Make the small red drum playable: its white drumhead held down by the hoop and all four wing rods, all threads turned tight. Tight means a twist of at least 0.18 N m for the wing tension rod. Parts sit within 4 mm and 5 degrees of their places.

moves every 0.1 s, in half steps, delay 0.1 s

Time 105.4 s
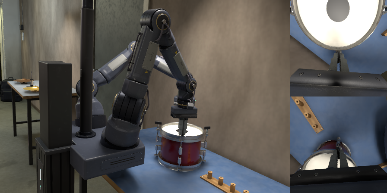C511 R549595527500600500400500501006e507475501 L559595587500600500410500543006e488506603

R497500500500582500500 L497500500499578501500
R497500500500570500500 L497500500497568500500
R497500500500556500500 L497500500499552501500
R497500500500534500500 L497500500500530500500
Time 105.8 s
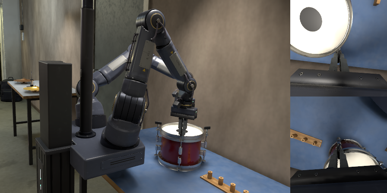C511 R549595527500600500414500551006e504475506 L559595587500600500441500581006e488508606

L497500500500512500500
hold
hold
R497498500500500500500
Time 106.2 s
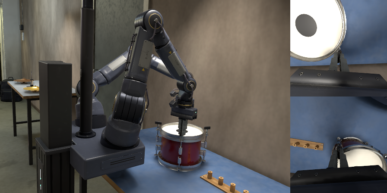C511 R549595527500600500422500563006e503475508 L559595587500600500452500588006e488509607

hold
hold
hold
R497498500500500500540 L497500500500502500540
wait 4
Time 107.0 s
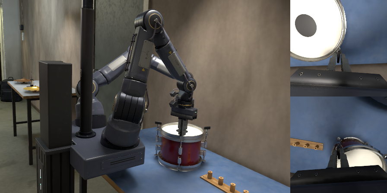C511 R549595527500600500422500563016e503475508 L559595587500600500453500588020e488509607

hold
hold
hold
R500492500500490500500 L497492500500490500500
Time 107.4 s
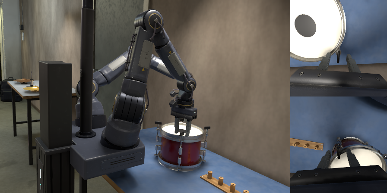C511 R549595527500600500422500563046e503475508 L559596587500600500453500588046e488509607

R501474499500464500500 L494472500500466500500
R506460500500438500504 L490458501500440500504
R511462500500418500500 L483462500500420500500
R518472499500404500500 L479472501500410500500
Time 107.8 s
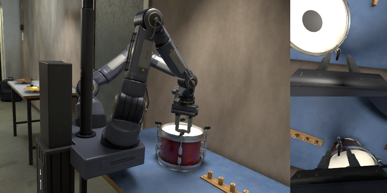C511 R550589527500600500406500534046e503474499 L557590587500600500427500569046e485504605

R524480499500400500500 L473480501500406500500
R527486499500400500500 L469486499501404501500
R528490501500400500500 L466490499501404501500
R530494502500402500500 L465494498500406500500
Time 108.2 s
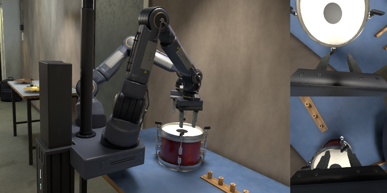C511 R555586527500600500405500469050e508474493 L553586587500600500401500513050e481498602

R530496505500400500500 L465496495500406500500
R529498508500400500500 L463496493500406500500
R531498509501400499500 L463496490501404501500
R528496509501402499500 L466498491501406501500
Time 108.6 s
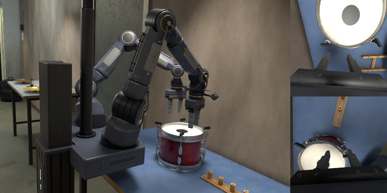C511 R562585528500600500452499412050e514476492 L545585586500600500417500445050e476491597

R529496511500400500500 L469498488500406500500
R529498514500398500500 L466498485500404500500
R525500515500402500500 L469496485500406500500
R524498516500402500500 L469498482500406500500
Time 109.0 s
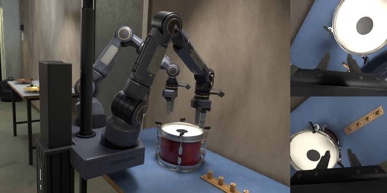C511 R569585531500600500526500403050e520478492 L539585584500600500474500404050e471486590

R523496519500398500500 L471498481500404500500
R522498520500400500500 L472498479501406501500
R522498523501400499500 L475496477500406500500
R519498526501398499500 L475498474500404500500
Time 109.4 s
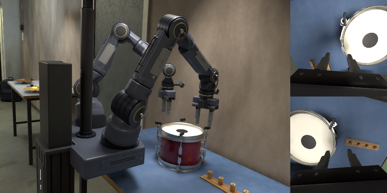C511 R574585534500600499584500446050e526481493 L533585580500600500542500409050e468482583

R518498527500398500500 L475498474500404500500
R518498527500398500500 L480498473500404500500
R515498527500402500500 L481498471500406500500
R515498530501402499500 L480500470501404501500
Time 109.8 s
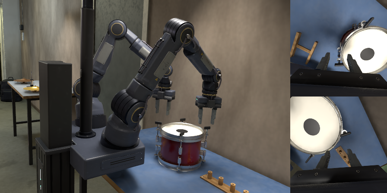C511 R579585540500600500598500519050e532484494 L528585574500600500592500460050e465480574

R513500532501398499500e522516512 L481502468501404501500
R510504529500398500500 L485504470500404500500
R508508529500400500500 L488508473501404499500
R506514527501400499500 L488514476501404499500e500508439
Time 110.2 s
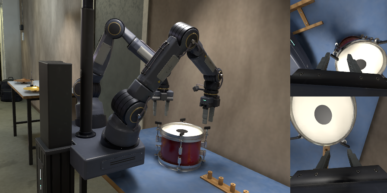C511 R582585547500600500559500581050e537488496 L525585567499600500595501530050e463479564

R505522520501400499500 L491522479500406500500
R501530516500406500500 L492530483500412500500
R501534510500428500500 L495534491500432500500
R498530507501450499500 L496530496501454499500
